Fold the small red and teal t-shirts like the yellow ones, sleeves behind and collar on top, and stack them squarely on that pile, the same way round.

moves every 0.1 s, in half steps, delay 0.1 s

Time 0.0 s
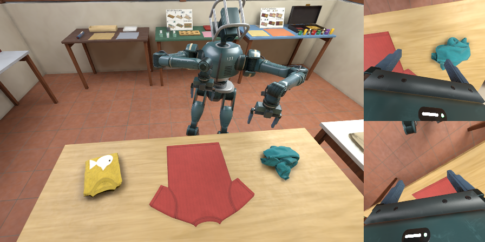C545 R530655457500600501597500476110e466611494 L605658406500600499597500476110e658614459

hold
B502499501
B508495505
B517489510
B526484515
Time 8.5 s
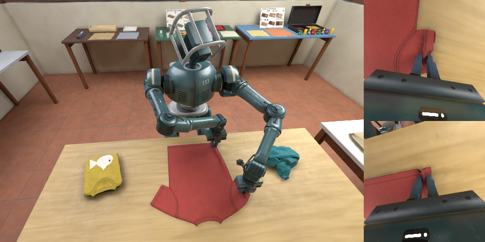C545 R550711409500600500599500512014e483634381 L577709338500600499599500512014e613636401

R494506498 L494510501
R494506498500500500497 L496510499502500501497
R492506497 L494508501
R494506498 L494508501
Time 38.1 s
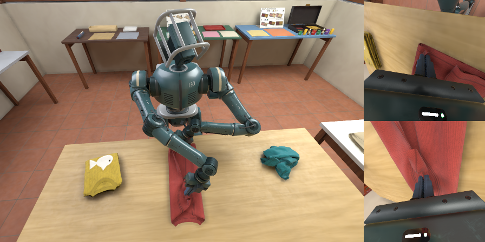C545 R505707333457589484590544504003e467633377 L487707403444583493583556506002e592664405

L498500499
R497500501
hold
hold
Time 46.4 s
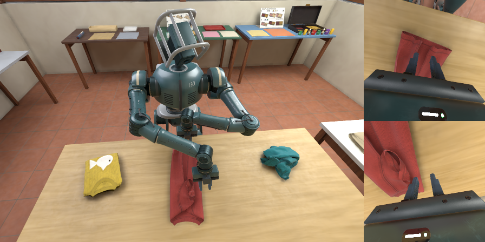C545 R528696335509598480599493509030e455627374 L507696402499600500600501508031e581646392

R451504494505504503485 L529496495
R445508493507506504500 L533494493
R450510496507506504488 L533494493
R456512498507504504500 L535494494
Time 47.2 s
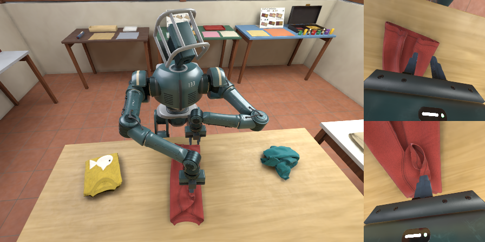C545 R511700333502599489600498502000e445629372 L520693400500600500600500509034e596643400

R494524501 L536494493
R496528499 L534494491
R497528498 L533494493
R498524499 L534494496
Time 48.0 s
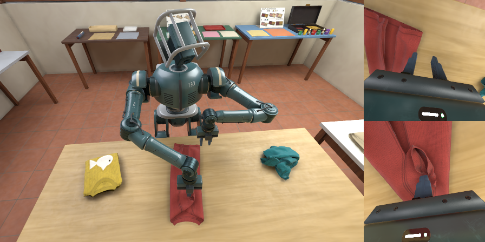C545 R511709333501599489600499501000e446634372 L535690397499600500600501509037e610640412

R529502503 L535494494
R537502503 L533496493
R539500502498500499500 L534494491
R538500504 L534494491
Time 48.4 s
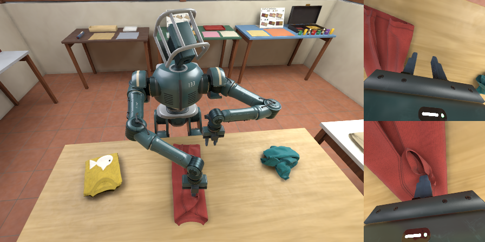C545 R516709333501599488600499501000e451634373 L542689396499600500599501510037e614639417

R535500501497500501500 L533494493
R526500500497500501500 L535494494
R516500501 L535494494500498500503
R507494500498500499500 L533494493
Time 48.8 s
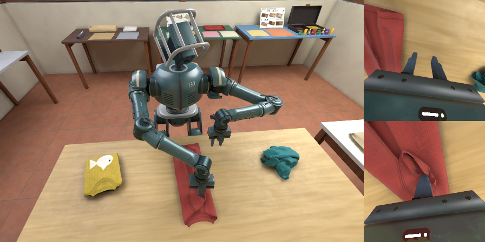C545 R524709334501599487600499501000e459635375 L551688394499600500599501510038e620637425

R502484501 L533494493
R497468501 L533494493
R497456501 L533494493
R496450502 L535494494
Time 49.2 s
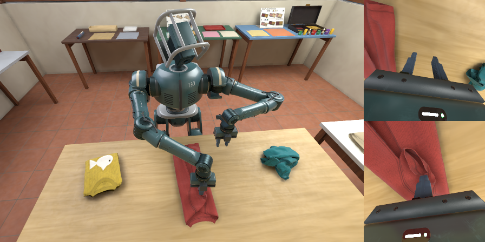C545 R524704334501599486600499502000e458632374 L558687392499600500599501511040e623636432

R493450500 L532494495
R496468499 L519496496
hold
L500500500501498498500
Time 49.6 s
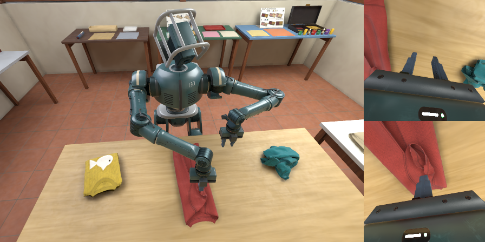C545 R523696334501599486600499501000e456628374 L563685391499600500599501511040e625635435

hold
L500502500500500500500
hold
hold
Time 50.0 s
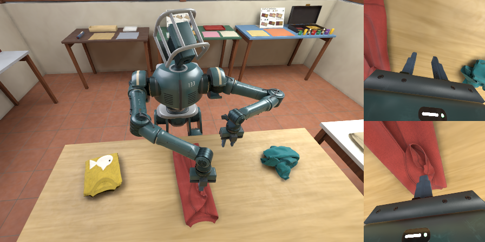C545 R523696334501599486600499501000e456628374 L563686391500600500599500511040e625635435

R455490506502506497510 L467500474500498500508
R410478510502514494514e395468486 L435502450500498500516e459504413
R392474508501516491500 L421502441e449504407
R399478512503516492509 L429504444498498499511e445504416
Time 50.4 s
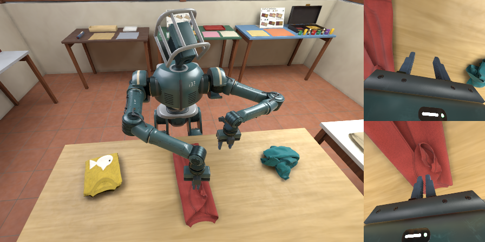C545 R511693335503599486600496495014e438623372 L554686384500600500599500512055e617636420

R405478514503516495500 L434508447
R406478512502514494507 L436508451500498500507
R409478512503514492500 L440508453500496500500
R413480512503516492507 L443512455499498502508
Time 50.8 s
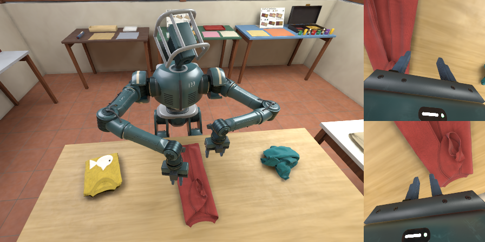C545 R490688338508599487598490484029e416620376 L540687373500600500599499514070e605638406

R419480514503516495500 L447514460499498502500
R425482513503514495507e428492534 L452514464500498500507
R429482513503514492500e433490537 L457514467498498499500
R434484514503516492507 L460514469497498501507
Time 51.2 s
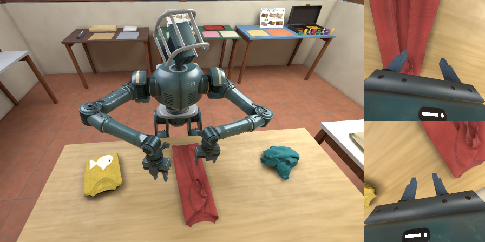C545 R475684341511599488596486474043e403619381 L529690365500600501599500516085e596639399

R442486515502516494500 L463516473499498502500
R448486514502516494500 L468516476500498500508
R452486514505518492500 L472516481500498500500
R454488515507522490503 L477518485
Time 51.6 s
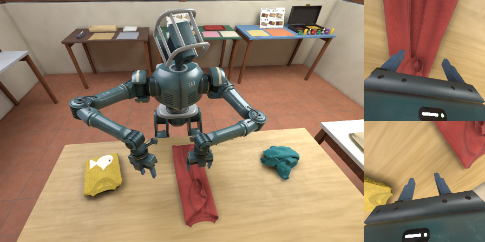C545 R460680345516598487590481460050e387619392 L520694359500600500598500517100e586641393

R456488516507524490500 L482522488
R457488515507524490500 L483526489
R460488514507524490500 L484530492
R461490515507524490500 L486534493
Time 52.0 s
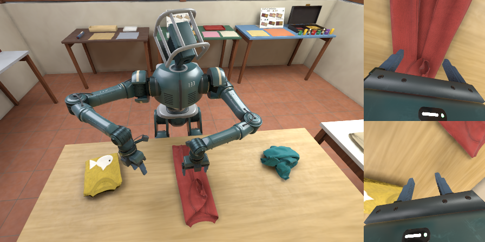C545 R452678348521597489581477446053e380620399 L517698356500600500598500518100e583643392

R463490516507524490500 L489532495
R466490516508524488504 L495528497
R468490515508524488500 L498522499500498500500
R471492515507524490500 L498518499
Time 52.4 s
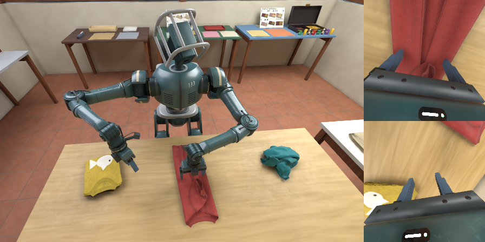C545 R443675352527596489565473429057e372623410 L514706355500600500598500518100e580646392

R475492517507524490500 L498514499
R479492517505524489503 L500512500
R485494516505526489500 L502508501
R488496514507524490500 L502506501
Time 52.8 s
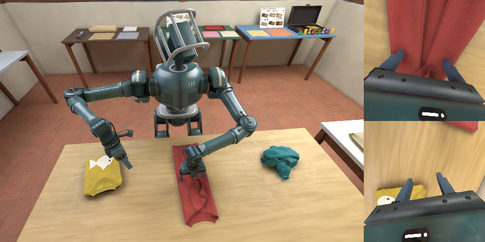C545 R438674355532594488551472419060e369624416 L514708355500600500598500518100e579648392

R493498510504514493500 L500504500
hold
hold
hold
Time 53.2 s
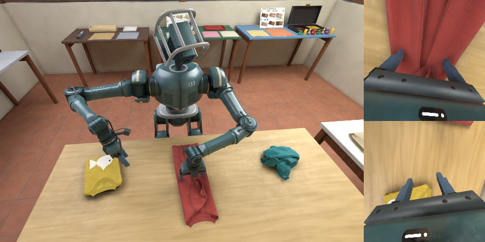C545 R436673357536592487539472412060e367626420 L514709355500600500598500518100e579648392

hold
L499502502500486500500
L499502502500472500500
L499502504500466500500
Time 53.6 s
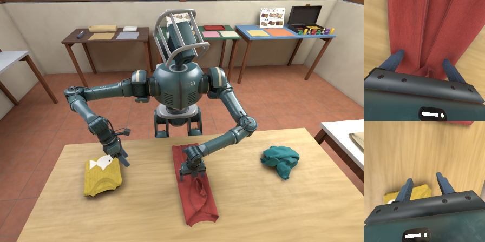C545 R436673357536593487540472412060e367626420 L514709355499600500596501528100e579648392

L499502504500466500500
L498502503501466498500
L498502503501466498500
L498502503498464499500
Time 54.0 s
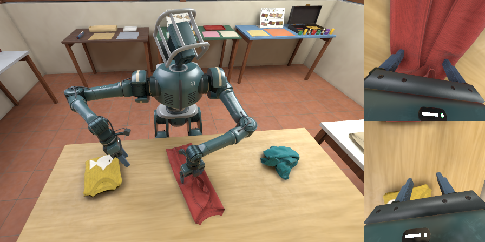C545 R436673357536593487540472413060e367626420 L514709356500600500587500548100e579649392

L501502503498464499500
L501502503500466500500
L498502503500466500500
L498502503501466498500
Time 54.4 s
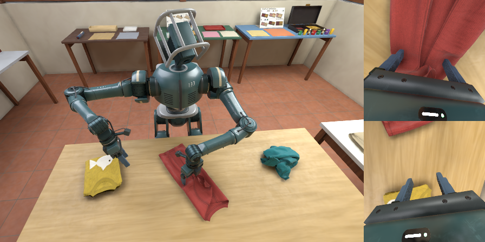C545 R436673357536593487540472413060e367626420 L513709356500600499572501569100e580650392

L498502503501466498500
L498502503500464500500
L499502504500464500500
L501502503500466500500
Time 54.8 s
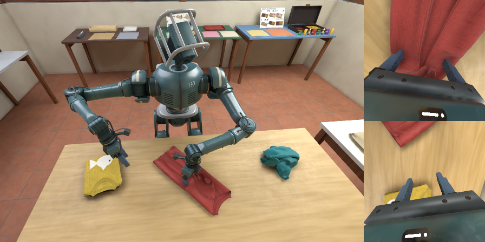C545 R436673357536593487540472413060e367626420 L513709357500600499552501585100e579650392

L499502502500466500500
L498502503501466498500
L497502505501466498500
L498502503500464500500
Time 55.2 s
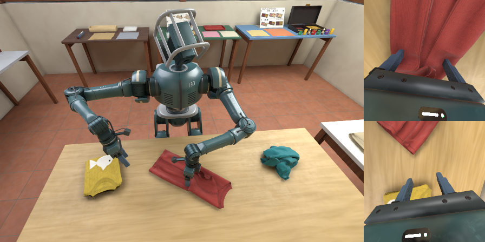C545 R436673357536593487540472413060e367626420 L512709358500600500526500597100e579652393

L498502503500464500500
L499502504500466500500
L498502503500466500500
L499502502500466500500
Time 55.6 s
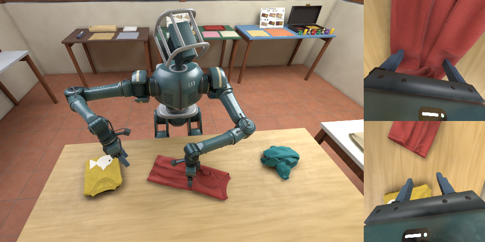C545 R436673357536593487540472413060e367626420 L512709359500600499500501600100e579653393

L498502503500468500500
L501502503501480498500
hold
L500502500
